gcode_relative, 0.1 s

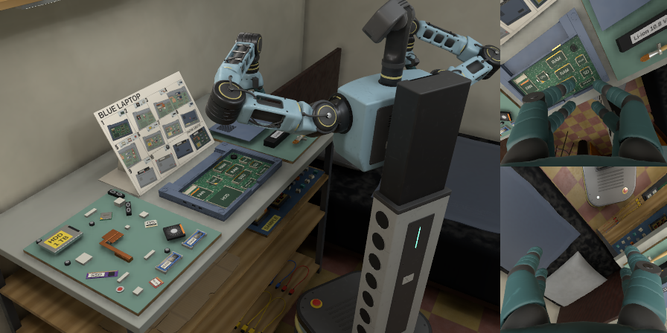R 300 -291 1043, 0 0 -100, 20 98 0, 112, tips 19 -66 131, 19 66 131, -19 66 131, -19 -66 131. L 369 297 1046, 0 0 -100, 0 -100 0, 24, tips 19 20 131, 19 -20 131, -19 -20 131, -19 20 131. Base. Camera -928 985 1740, 75 -40 -53, -47 -88 0

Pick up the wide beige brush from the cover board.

T2 G91 G1 X2.6 Y-10.1 Z-4.2 A0.2 B1.2 C-2.6 S23.9
